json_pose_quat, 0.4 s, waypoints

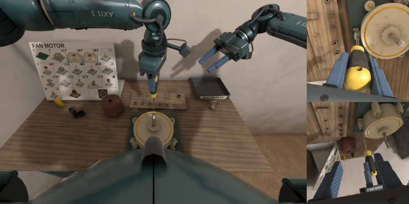R 507 -205 255, -20 72 -66, -97 -26 1, 52. L 427 -2 221, 0 0 -100, -94 35 0, 32. Base. Head 0 49. Camera 107 0 491, 66 0 -75, 0 -100 0
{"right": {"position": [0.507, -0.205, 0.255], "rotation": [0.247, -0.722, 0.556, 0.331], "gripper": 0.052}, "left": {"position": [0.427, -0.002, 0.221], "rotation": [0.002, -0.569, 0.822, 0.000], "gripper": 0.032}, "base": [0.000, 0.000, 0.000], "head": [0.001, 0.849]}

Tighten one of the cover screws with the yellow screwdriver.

{"left": {"position": [0.426, 0.003, 0.216], "rotation": [0.003, -0.110, 0.994, 0.011], "gripper": 0.000}}
